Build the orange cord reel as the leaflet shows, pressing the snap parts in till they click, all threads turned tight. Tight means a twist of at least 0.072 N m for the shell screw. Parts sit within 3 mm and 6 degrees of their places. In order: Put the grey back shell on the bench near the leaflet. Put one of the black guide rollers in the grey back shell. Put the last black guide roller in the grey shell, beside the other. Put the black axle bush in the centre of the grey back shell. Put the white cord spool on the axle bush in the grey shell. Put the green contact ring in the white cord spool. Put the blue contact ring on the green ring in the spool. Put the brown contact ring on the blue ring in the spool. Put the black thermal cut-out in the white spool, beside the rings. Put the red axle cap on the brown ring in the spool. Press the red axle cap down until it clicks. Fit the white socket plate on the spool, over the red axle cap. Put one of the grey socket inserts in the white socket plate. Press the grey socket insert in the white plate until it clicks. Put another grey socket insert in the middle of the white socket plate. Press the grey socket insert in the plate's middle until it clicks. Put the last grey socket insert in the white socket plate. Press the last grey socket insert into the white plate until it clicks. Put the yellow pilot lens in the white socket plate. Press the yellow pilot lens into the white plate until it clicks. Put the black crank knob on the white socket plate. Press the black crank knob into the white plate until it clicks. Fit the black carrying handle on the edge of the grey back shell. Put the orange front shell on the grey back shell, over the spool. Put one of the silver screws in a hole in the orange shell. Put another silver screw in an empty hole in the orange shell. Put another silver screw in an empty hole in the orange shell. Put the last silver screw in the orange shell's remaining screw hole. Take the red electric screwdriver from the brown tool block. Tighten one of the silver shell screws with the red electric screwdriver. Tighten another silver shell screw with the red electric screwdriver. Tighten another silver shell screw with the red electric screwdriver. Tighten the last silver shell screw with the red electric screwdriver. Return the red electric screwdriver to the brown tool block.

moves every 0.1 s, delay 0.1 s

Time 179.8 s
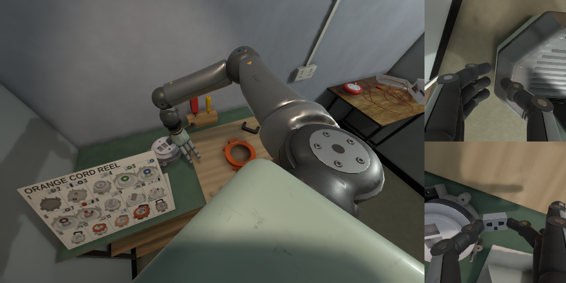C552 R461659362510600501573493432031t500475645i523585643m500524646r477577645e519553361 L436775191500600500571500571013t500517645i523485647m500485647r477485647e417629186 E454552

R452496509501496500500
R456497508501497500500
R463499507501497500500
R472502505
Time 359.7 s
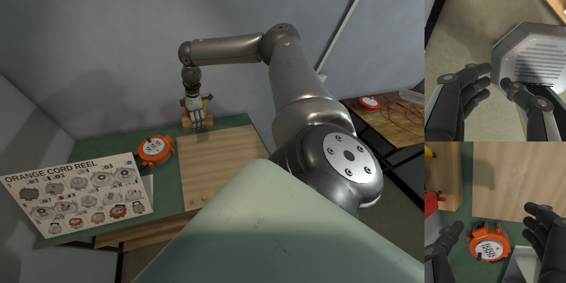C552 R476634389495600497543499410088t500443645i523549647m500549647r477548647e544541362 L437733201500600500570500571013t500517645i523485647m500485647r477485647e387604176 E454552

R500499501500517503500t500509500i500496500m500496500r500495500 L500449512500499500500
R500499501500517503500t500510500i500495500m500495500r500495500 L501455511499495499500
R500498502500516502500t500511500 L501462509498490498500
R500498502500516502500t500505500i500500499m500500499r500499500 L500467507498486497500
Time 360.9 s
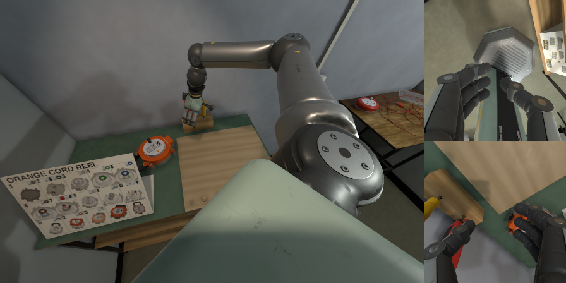C552 R474635393484599506466500406057t500461645i523536647m500536647r477535647e552546362 L437685215511599497529500596013t500517645i523485647m500485647r477485647e376585172 E454552

R499499501501517502500 L503474515499484496500e492491512
R499499501502517502500e500500500 L503475517499484496500e492491514
R500498501502516502500 L503476519500485496500e494490513
R499497501502517502500 L504477521500485496500
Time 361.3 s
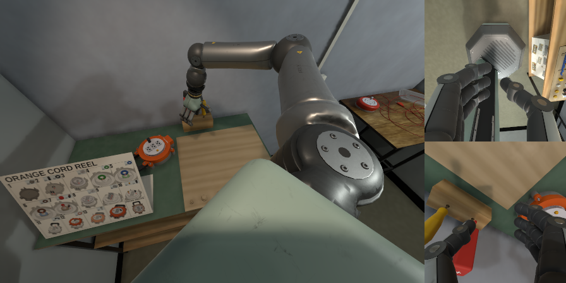C552 R474633394484598512443500418058t500461645i523536647m500536647r477537647e553546361 L439672222517599499505500600013t500517645i523485647m500485647r477485647e373580176 E454552

R500499500501517502500 L505480522500485496500
R499499501502516502500 L505482524501485496500
R499499502502516501500 L506484526501485496500
R499499501502517501500 L506486527501484496500
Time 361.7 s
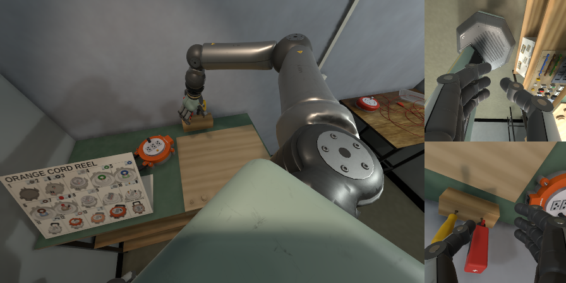C552 R473633395484597519424500435058t500461645i523537647m500536647r477537647e553546361 L440663233522597504481500598013t500517645i523485647m500485647r477485647e371577182 E454552

R499499501502517501500 L506488527501484496500
R499499501502517501500 L507489528501485496500
R499498501502517501500 L507491529502485497500
R498498503503516501500 L507494529502485497500
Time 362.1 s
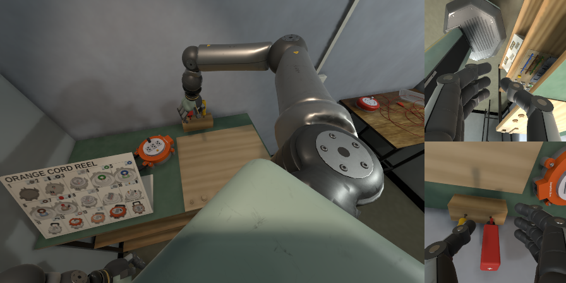C552 R473633397489596525410501457058t500461645i523537647m500537647r477537647e550547362 L443658246526596511459501591013t500517645i523485647m500485647r477485647e371576190 E454552

R496499507503514501500 L507496529502484496500
R493500517501508500500e480497502 L507497529503484497500
R490501525500503500500 L508498529503485497500
R491504522 L508498529503485497500
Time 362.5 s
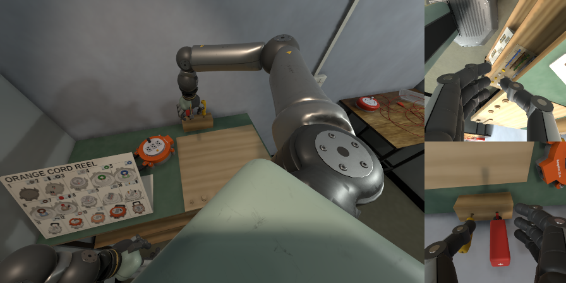C552 R471633401493595530403501475058t500461645i523537647m500537647r477537647e545546362 L446656259527594521438500578013t500517645i523485647m500485647r477485647e372579197 E454552

R494507514 L507499529503484498500
R498504505 L508499528503485498500e505506520
L508499529503485497500e506506520
L508499529504485498500e507508520
